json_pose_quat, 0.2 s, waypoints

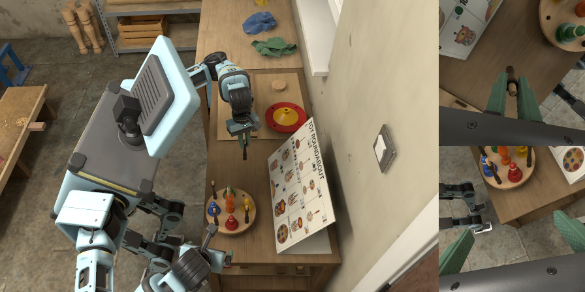R 412 -280 256, 4 54 -84, 100 -9 -1, 110. L 469 168 190, 10 -18 -98, -86 -50 1, 14. Base. Camera 550 -625 1190, -14 61 -78, 99 14 -6
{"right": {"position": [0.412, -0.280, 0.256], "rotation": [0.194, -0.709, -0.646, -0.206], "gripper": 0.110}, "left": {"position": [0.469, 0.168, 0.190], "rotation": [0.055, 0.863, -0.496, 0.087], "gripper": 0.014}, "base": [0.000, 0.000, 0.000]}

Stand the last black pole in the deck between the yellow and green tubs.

{"left": {"position": [0.472, 0.117, 0.190], "rotation": [0.059, 0.832, -0.545, 0.083], "gripper": 0.000}}
